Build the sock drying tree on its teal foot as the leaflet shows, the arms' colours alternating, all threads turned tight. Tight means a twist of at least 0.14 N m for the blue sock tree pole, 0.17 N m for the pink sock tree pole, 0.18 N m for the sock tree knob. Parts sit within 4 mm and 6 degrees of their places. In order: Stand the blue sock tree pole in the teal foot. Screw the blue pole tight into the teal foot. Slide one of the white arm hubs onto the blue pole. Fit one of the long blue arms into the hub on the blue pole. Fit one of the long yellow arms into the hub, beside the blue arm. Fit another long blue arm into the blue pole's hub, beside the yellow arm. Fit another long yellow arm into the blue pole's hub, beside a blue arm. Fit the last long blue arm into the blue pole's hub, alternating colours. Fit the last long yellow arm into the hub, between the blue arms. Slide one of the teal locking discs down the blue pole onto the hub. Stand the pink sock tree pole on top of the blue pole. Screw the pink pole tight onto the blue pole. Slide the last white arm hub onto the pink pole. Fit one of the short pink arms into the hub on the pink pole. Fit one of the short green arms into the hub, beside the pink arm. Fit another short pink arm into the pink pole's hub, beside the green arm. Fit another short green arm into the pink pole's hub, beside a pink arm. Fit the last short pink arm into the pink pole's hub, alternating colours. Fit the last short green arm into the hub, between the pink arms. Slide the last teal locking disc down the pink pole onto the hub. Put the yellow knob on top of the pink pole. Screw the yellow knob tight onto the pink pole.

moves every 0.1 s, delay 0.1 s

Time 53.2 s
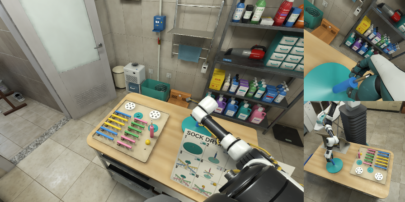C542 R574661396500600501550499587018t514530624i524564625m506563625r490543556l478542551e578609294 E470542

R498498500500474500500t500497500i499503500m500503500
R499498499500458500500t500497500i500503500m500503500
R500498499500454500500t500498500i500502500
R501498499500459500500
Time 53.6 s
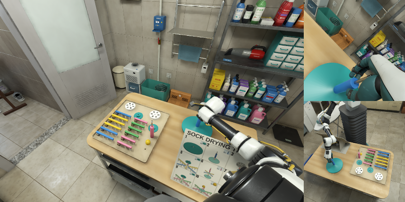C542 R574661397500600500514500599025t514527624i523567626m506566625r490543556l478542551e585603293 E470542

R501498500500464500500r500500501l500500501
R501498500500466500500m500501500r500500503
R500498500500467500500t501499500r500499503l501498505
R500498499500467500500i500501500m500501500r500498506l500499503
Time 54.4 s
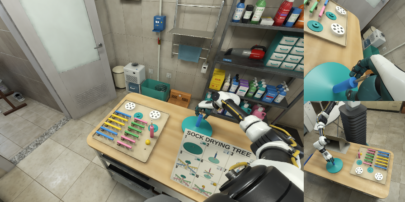C542 R574661397500600500431500572027t515526624i523568625m506568625r490541563l479538558e587593302 E470542

R498498499500471500500r500500502
R498498498500477500500
R497497497500487500500r500499501
hold
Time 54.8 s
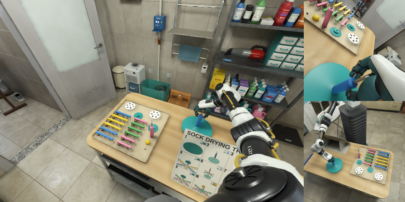C542 R574661397499600501411499545027t515526624i523568625m506568625r490541566l479539559e575593313 E470542

hold
hold
R500498497t500505500i500495500m500495500
hold
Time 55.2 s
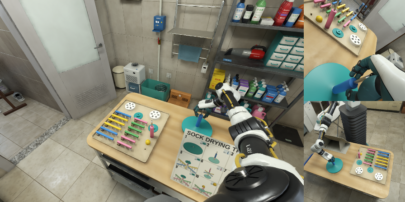C542 R574661397500600500410499544025t515527624i524567625m506567625r490540566l479539559e574593315 E470542

R500498498500502500500t500505500i500495500m500496500
R499498498500504500500t500505499i500498499m500499499
R500498498500511500500t501513496i499495498m500496497r500500497l500501498
R500498498500519499500t502516495i499494498m500494497l501500497
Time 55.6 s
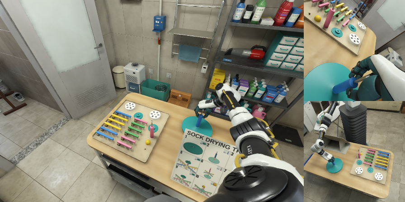C542 R574661397500600500412500547020t515529625i524564625m506564625r490540566l479539559e575593314 E470542

R500497498500526499500t502514495r500500497l501501497
R499497498500531500500t502515495i499491497m500492497r500500497l501501498
R499497498501534500500r500500497l501501498
R498497498501534500500r500500497l500500498
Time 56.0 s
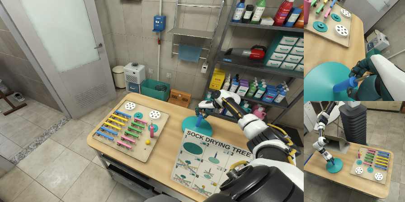C542 R575661397500600500433501574017t515531624i524564625m507563624r490540562l479540555e585593304 E470542

R498497498501533500500
R498497499500532501500r500501497l500500498
R498497499500533500500
R498497499500536500500
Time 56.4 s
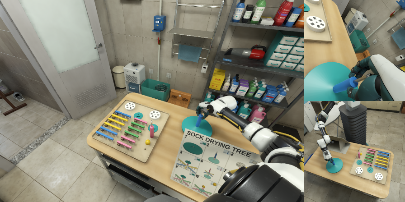C542 R574661396500600500471500596017t514531624i524563625m507563624r490541558l479540553e591593296 E470542

R499497499501538499500m499492498r499501498l500501499
R499497499500542499500
R499497500500548499500
R499497500500542500500t503515496m500493497r500502499l500501499
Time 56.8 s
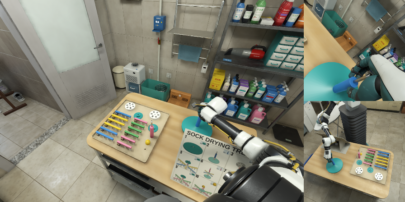C542 R574661396500600500522500598017t514531624i524564625m506563625r490542556l478541552e587601292 E470542

R499497500500525499500
R499497500500509499500
Rt503514496i498493498m500494498
Rt503513496m500495498
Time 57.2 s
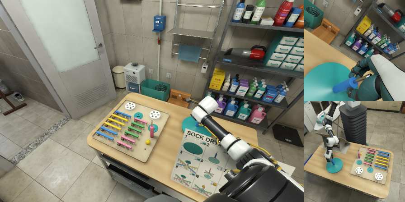C542 R574661396500600500550500587017t514530624i524563625m506562625r490543556l478542551e578609294 E470542

Rt503510498i499495499m500496499
R499497499500497500500t501503499i500498499m500499499
R499498499500492500500t500499500i501501500m500501500
R499498499500475500500t500497500i500503500m500503500
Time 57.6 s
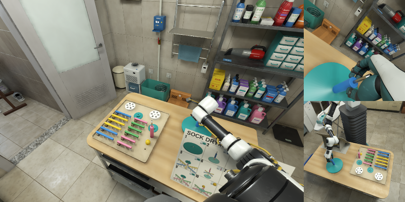C542 R574661396500600500548500588019t515529624i524564625m506563625r490543556l478542551e578609294 E470542

R499498499500458500500i500503500m500503500
R500498499500453500500t500498500i500501500
R501498499500459500500
R500498499500464500500t500499500i500501500m500501500r500498504l500498504
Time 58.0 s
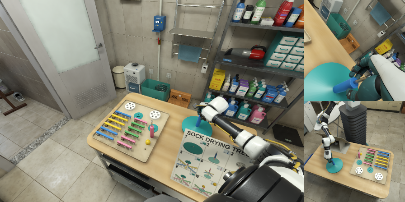C542 R574661397500600500500500600025t515527624i524567625m506566625r490543556l478542551e587600293 E470542

R500499499500466500500t500499500m500501500l500499503
R499498499500467501500m500501500r500498507l501498505
R500498499500467501500m500501500r500500504l501500503
R499497499500468500500r500500504l500500503
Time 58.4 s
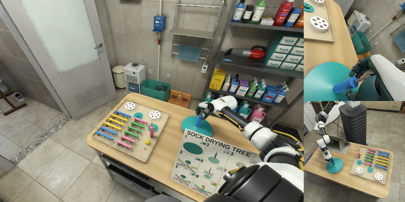C542 R574661397500600500456500590027t515526624i524568625m506567625r490541562l478540555e590593296 E470542

R499498499500468500500l500500502
R498498499500470500500r500500502
R498498499500470500500l500500501
R498498499500471500500r500499501l500500501
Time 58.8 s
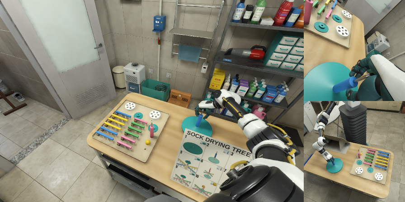C542 R575661397500600500424500565027t515526624i524568625m506568625r490541565l478540558e585593304 E470542

R497498498500477500500r500499501
R497498497500487500500
hold
R500497497l501499501
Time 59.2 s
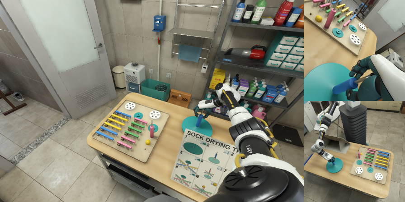C542 R574661397499600500410499544027t515526624i524568625m506568625r490540566l478540559e574593315 E470542

hold
Rt500505500i499496500m500495500
hold
Rt500505500i500496500m500495500
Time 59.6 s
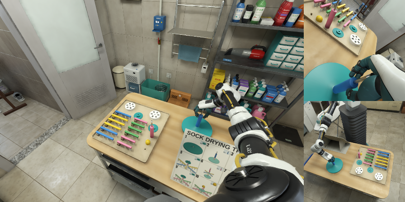C542 R574661397500600500410499544022t515528624i524566625m506565625r490540566l479539560e574593315 E470542

R499497498500502500500t501504499i500499500m500499499
R499497498500504500500t501513496i499496499m500496498r500501498l500501498
R500498498500511500500t502520493i499492497m500492496r500500497l501500497
R499497499500519500500t502518494r500500497l501500497
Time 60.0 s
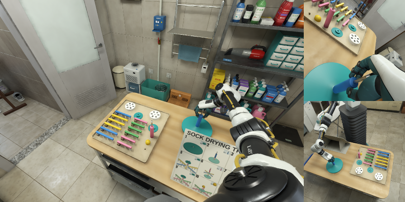C542 R574661397500600500412500547018t515530624i523564625m506563625r490540565l479539558e575593314 E470542

R499497498500527499500m499492497r500500497l501500497
R499497498500531499500i498492498r500500497
R499497498501533500500r500500497l500500498
R499497499501534500500r500500497l500500498
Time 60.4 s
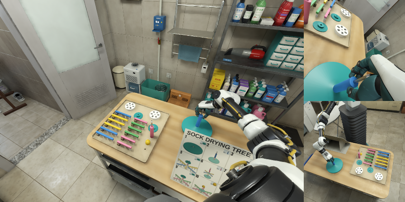C542 R575661396501600500433501574017t515531624i524564625m506563624r490540561l479539555e585593304 E470542

R499497499501533500500l500500498
R498497499500533500500t502516495r500501498l500501498
R498497499500534501500r500501498
R498497500500536500500t502515496l500501499
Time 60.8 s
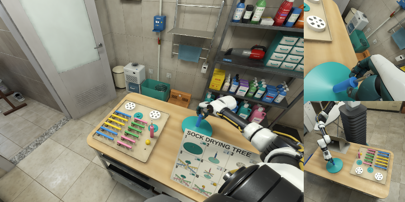C542 R574661396500600500471500596017t515531624i523564625m505563625r490540558l479540552e591593296 E470542

R499497499501537500500
R499497499501541500500m500494498r499501499l500501499
R499497499500548500500t502514496i499493498
R499497500500542499500t501513496r500501499
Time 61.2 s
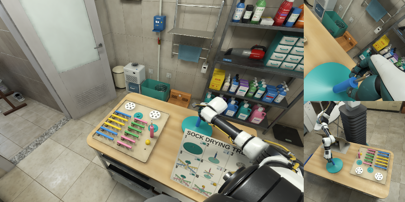C542 R574661396499600500530500595018t515531624i523564625m506563625r490541557l478541551e583605293 E470542

R499497500500525499500t501512496i499494498m500495498r500502499
hold
Rt502511497
Rt502512497
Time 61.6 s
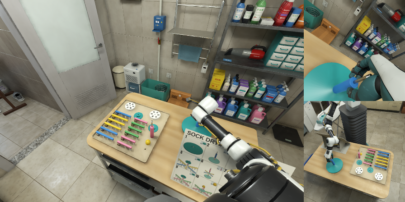C542 R574661396500600500550500586018t514530624i523563625m506563625r490543556l478542551e578609294 E470542

Rt502510498i500496499m500496499
R499496499500497500500t500503500i500499500m500499500
R499497499500491500500t500499500i500501500m500501500
R499497499500474500500t500497500i500503500m500503500
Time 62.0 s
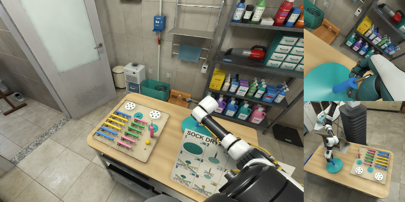C542 R574661396500600500548500588020t514529625i524564625m506563625r490543556l478542551e578609294 E470542

R500498499500458500500i500503500m500503500
R500498498500454500500i500502500
R500498499500460500500t500499500m500502500r500498502l500499501
R500498499500464500500r500499504l500499503
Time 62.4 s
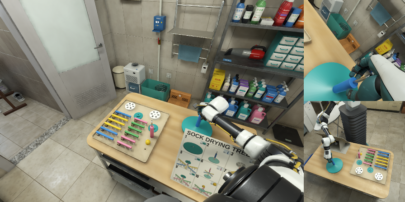C542 R574661397500600500500500600025t514527625i524567625m506566625r490543556l478542551e588600293 E470542

R500499499500466501500t501499500i500501500r500497504l500499503
R499498499500467501500m501501500r500499506l501499505
R499498499500468500500r500500504
R499498499500467500500r500500504l500500503
